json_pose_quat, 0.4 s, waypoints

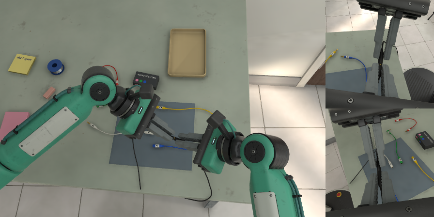R 435 268 174, -40 69 -60, 87 50 0, 8. L 415 302 176, 37 -64 -68, -86 -51 1, 6. Camera 305 101 820, 20 37 -91, 81 -58 -6
{"right": {"position": [0.435, 0.268, 0.174], "rotation": [0.388, -0.449, -0.773, -0.224], "gripper": 0.008}, "left": {"position": [0.415, 0.302, 0.176], "rotation": [0.203, 0.795, -0.454, 0.347], "gripper": 0.006}}

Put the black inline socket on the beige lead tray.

{"right": {"position": [0.436, 0.267, 0.174], "rotation": [0.388, -0.450, -0.773, -0.223], "gripper": 0.028}, "left": {"position": [0.414, 0.303, 0.176], "rotation": [0.202, 0.796, -0.454, 0.346], "gripper": 0.000}}
